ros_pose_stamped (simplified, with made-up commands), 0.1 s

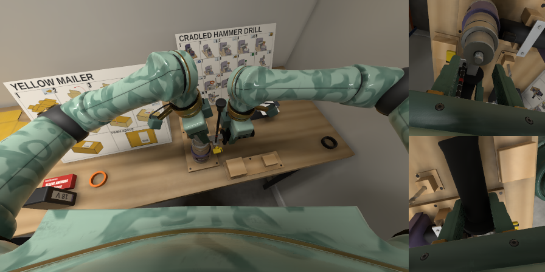R 370 -89 127, 1 5 -100, -98 -22 -2, 34. L 351 0 180, 5 -26 -97, 98 21 0, 47. Base. Camera 116 -1 551, 51 -1 -86, -1 -100 0
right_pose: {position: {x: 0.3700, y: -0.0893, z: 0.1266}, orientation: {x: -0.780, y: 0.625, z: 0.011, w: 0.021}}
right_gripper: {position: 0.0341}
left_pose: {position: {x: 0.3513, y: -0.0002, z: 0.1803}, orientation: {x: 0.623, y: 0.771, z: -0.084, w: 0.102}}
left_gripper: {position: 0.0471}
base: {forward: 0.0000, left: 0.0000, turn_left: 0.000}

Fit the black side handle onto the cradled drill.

right_pose: {position: {x: 0.3702, y: -0.0895, z: 0.1270}, orientation: {x: -0.780, y: 0.625, z: 0.012, w: 0.021}}
right_gripper: {position: 0.0551}
left_pose: {position: {x: 0.3516, y: -0.0002, z: 0.1801}, orientation: {x: 0.623, y: 0.771, z: -0.084, w: 0.102}}
base: {forward: 0.0002, left: -0.0001, turn_left: 0.000}
